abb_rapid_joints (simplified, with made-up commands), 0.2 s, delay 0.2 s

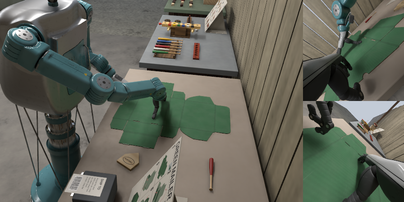R joints 64 -4 -81 49 83 -46 -44, 487 123 -5, 1 2 -100, 8 100 2, 96, tips 15 -37 105, 21 130 107, 5 132 106. L joints -14 28 -39 138 -26 -74 49, 300 148 18, 12 0 -99, -99 0 -12, 28, tips 16 -17 107, 16 -77 107, 6 -43 75. Torso joints 305. Base. Camera 685 -1021 777, -17 83 -53, 98 22 3
T_ROB_R: MoveAbsJ [64.1,-4.2,-80.7,49.4,82.6,-45.8,-43.6], v10, fine, tool0;
T_ROB_R: g_MoveTo 96.0;
T_ROB_R: Set_thumb [15.1,-37.4,104.6];
T_ROB_R: Set_index [21.3,130.0,106.8];
T_ROB_R: Set_middle [4.5,131.5,106.1];
T_ROB_L: MoveAbsJ [-13.7,27.9,-39.2,138.0,-25.9,-74.5,48.7], v10, fine, tool0;
T_ROB_L: g_MoveTo 27.9;
T_ROB_L: Set_thumb [15.9,-17.0,106.5];
T_ROB_L: Set_index [16.1,-76.6,107.5];
T_ROB_L: Set_middle [6.1,-43.3,74.5];
Set_torso [305.2];
Set_base [0.0,0.0,0.0];

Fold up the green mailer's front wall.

T_ROB_R: MoveAbsJ [62.9,-5.7,-80.5,45.2,83.5,-45.8,-47.1], v100, fine, tool0;
T_ROB_R: Set_thumb [15.4,-34.4,108.6];
T_ROB_R: Set_index [21.1,129.4,107.2];
T_ROB_R: Set_middle [3.7,126.1,112.2];
T_ROB_L: MoveAbsJ [-13.4,27.9,-39.0,136.5,-25.5,-73.2,49.2], v30, fine, tool0;
T_ROB_L: g_MoveTo 28.2;
T_ROB_L: Set_thumb [16.0,-17.5,106.7];
T_ROB_L: Set_index [16.1,-76.9,107.0];
T_ROB_L: Set_middle [6.1,-43.4,74.8];
Set_torso [303.8];
